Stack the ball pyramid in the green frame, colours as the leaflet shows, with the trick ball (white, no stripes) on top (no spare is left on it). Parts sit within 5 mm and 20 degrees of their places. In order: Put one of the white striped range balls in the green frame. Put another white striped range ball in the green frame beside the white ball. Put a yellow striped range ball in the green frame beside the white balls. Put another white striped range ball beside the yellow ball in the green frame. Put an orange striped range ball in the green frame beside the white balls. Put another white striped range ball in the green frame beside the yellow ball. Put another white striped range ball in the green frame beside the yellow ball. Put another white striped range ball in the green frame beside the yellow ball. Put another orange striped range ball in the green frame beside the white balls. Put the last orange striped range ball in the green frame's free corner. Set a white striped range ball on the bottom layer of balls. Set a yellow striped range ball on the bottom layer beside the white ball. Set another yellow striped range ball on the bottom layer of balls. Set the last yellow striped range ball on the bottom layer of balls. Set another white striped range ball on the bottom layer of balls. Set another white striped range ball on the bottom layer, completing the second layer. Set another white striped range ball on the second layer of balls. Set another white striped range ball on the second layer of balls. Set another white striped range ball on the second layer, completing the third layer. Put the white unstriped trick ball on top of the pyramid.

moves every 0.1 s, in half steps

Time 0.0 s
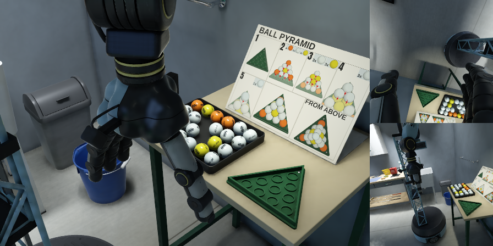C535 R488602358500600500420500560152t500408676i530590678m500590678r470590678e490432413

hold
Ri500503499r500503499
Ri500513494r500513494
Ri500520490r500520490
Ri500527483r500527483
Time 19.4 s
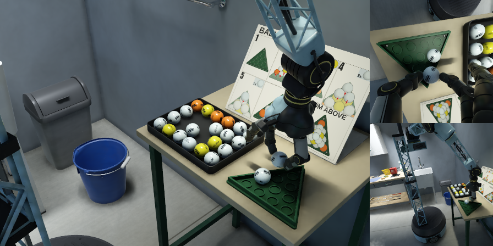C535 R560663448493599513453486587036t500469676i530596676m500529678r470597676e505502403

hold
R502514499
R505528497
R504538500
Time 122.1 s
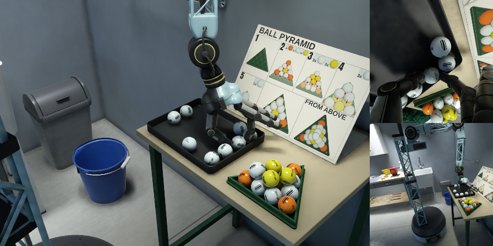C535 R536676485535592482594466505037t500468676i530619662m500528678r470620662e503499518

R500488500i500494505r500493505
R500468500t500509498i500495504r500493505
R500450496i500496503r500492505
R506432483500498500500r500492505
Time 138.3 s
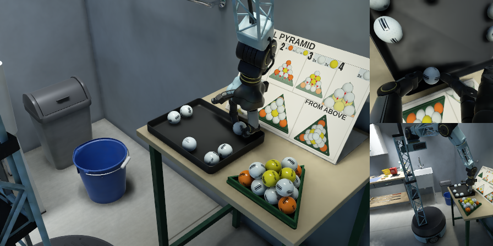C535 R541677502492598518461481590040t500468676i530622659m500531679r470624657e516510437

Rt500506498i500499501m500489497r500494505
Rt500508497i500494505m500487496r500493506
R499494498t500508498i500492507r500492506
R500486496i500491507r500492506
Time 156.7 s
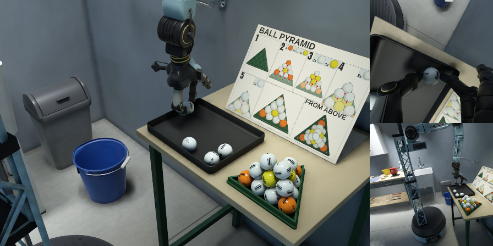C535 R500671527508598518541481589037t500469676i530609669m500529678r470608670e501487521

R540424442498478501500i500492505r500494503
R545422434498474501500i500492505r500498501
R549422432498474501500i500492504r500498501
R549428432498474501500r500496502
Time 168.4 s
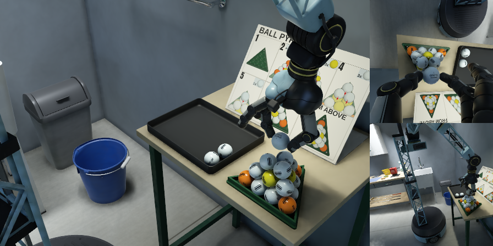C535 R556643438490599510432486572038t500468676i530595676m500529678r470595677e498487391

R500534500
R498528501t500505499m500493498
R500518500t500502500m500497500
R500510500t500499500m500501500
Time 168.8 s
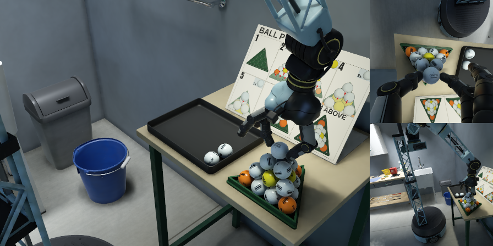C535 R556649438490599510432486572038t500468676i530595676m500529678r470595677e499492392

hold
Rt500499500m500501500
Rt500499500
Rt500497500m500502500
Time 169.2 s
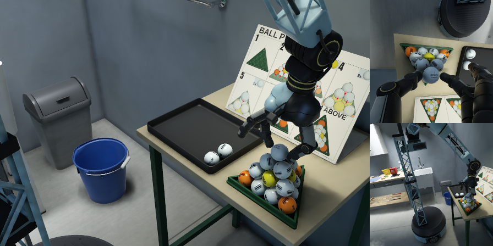C535 R556649438490599510432486572041t500467676i530595676m500531678r470595677e499493392

hold
hold
R500498500i500510495m500501500r500510495
R498492501i500519489m500501500r500517491e496500493
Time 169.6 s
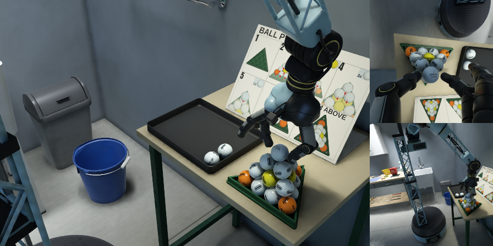C535 R556649438490599510432486572045t500464676i530597675m500533678r470597676e499492392

R494476501i500520488r500517490
R488458500i500518488r500513491
R481440499i500511492r500509493
R470428501i500507494r500510491
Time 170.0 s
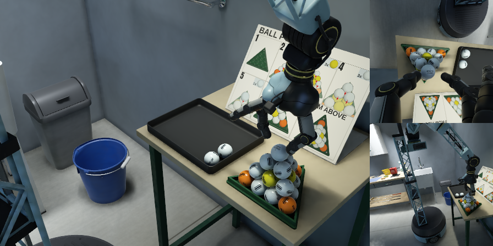C535 R555643438490599510432486572046t500464676i530619662m500533678r470614665e497485390

R464422502t500497500m500504500r500508493
R462420501t500493500i500503498m500507500r500506495e471424482
R460432502t500490500m500510500e471438482
R462448501t500488500m500511500
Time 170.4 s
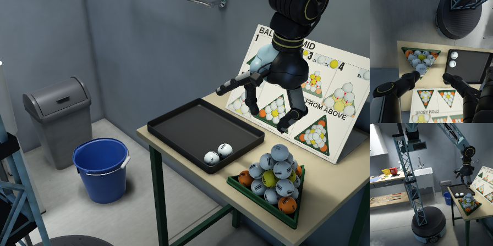C535 R546625439491599510432487572057t500459676i530624657m500540678r470624657e491468387

R465470504m500509500
R469490502t500494500
R476504502
R488504500
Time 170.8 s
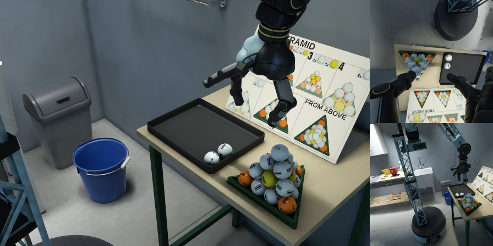C535 R540622439491599510432486572074t500451676i530625657m500548678r470624657e489463387

R496502500
hold
hold
hold
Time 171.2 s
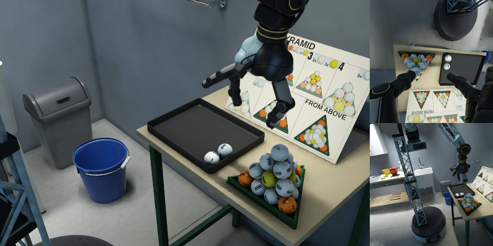C535 R539622439490599510432486572075t500450676i530625657m500548678r470624657e489463386

hold
hold
hold
hold
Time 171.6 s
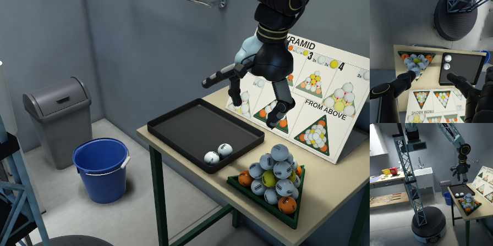C535 R539622439490599510432486572075t500450676i530625657m500548678r470624657e489463386

done
